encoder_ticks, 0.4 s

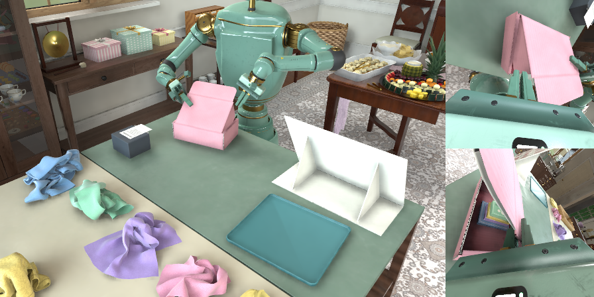R joints 38 38 -33 104 100 -53 -87, 549 -95 919, 40 85 -35, 58 7 81, 8. L joints 97 49 -89 110 114 -71 79, 505 121 949, 13 -47 -87, -2 -88 47, 5. Torso joints 270. Base. Camera 1888 689 1625, -78 -36 -52, -43 90 1
2477,2477,1676,3232,3191,1440,1059,8,3147,2600,1032,3295,3343,1238,2950,5,270,0,0,2048

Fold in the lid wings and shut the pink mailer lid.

2481,2475,1671,3229,3191,1434,1064,0,3371,2387,945,3279,3468,995,3256,7,270,0,0,2048
